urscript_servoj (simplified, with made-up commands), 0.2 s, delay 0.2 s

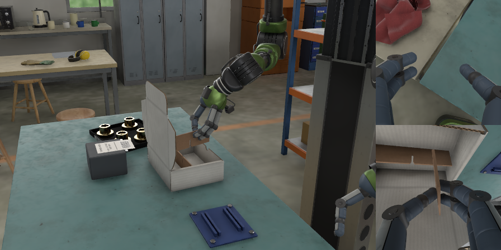R joints -29 -17 110 -49 -86 -47, 448 -149 136, 58 5 -81, -1 100 5, 0, tips 0 -8 144, 12 6 146, -12 6 146. L joints 43 -9 92 59 -82 32, 478 388 99, 69 9 -71, 16 -99 4, 62, tips 0 40 145, 12 -39 147, -12 -39 147. Torso joints 816. Base. Camera 1099 670 562, -56 -75 -36, -80 60 -1
right: servoj([-0.5095, -0.2967, 1.9261, -0.8520, -1.5077, -0.8287])
right: rq_move(255)
right: set_thumb([0.000, -0.008, 0.144])
right: set_index([0.012, 0.006, 0.146])
right: set_middle([-0.012, 0.006, 0.146])
left: servoj([0.7554, -0.1512, 1.6098, 1.0325, -1.4374, 0.5618])
left: rq_move(130)
left: set_thumb([0.000, 0.040, 0.145])
left: set_index([0.012, -0.039, 0.147])
left: set_middle([-0.012, -0.039, 0.147])
set_torso([0.816])
set_base([0.000, 0.000, 0.0000])

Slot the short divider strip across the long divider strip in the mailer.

right: servoj([-0.4318, -0.2794, 1.8152, -0.8519, -1.5551, -0.6692])
right: set_thumb([0.000, 0.009, 0.135])
right: set_index([0.012, -0.009, 0.138])
right: set_middle([-0.012, -0.010, 0.138])
left: rq_move(129)
left: set_thumb([0.000, 0.040, 0.146])
set_base([0.000, 0.000, 0.0001])
